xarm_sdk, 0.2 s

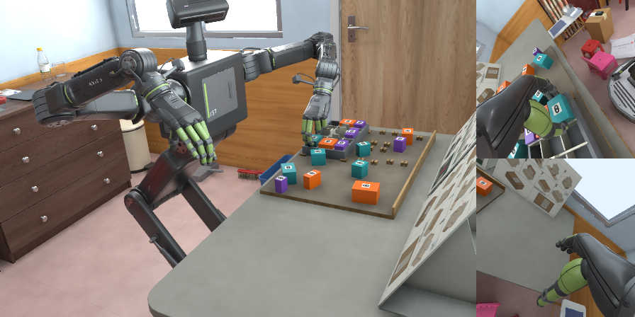R 377 -441 251, 0 0 -100, 100 0 0, 96, tips 15 -12 123, 21 106 124, 4 106 125, -13 107 122, -28 104 102. L 359 135 65, 3 1 -100, -11 99 0, 50, tips 15 -14 124, 24 -79 125, 6 -80 125, -10 -43 56, -22 -42 51. Camera 1075 -1122 658, -58 70 -41, 79 60 -10
right.set_servo_cartesian([376.8, -441.5, 251.2, -179.9, -0.1, 90.1])
right.set_gripper_position(850)
right.move_thumb(14.9, -12.0, 123.1)
right.move_index(21.1, 105.6, 124.2)
right.move_middle(3.9, 106.3, 125.3)
right.move_ring(-12.5, 106.7, 121.6)
right.move_little(-28.2, 104.4, 102.2)
left.set_servo_cartesian([358.8, 135.1, 64.7, 179.8, 1.6, -173.7])
left.set_gripper_position(444)
left.move_thumb(15.0, -14.5, 124.2)
left.move_index(23.7, -79.5, 124.9)
left.move_middle(6.1, -79.7, 125.3)
left.move_ring(-10.1, -43.3, 55.8)
left.move_little(-21.9, -41.5, 51.1)

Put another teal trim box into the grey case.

left.set_servo_cartesian([359.3, 134.4, 58.2, 179.8, 1.6, -173.7])
left.set_gripper_position(315)
left.move_thumb(16.0, -23.0, 123.4)
left.move_index(23.4, -75.3, 124.3)
left.move_middle(5.7, -76.5, 124.2)
left.move_ring(-10.3, -43.6, 55.6)
left.move_little(-21.2, -40.8, 51.8)
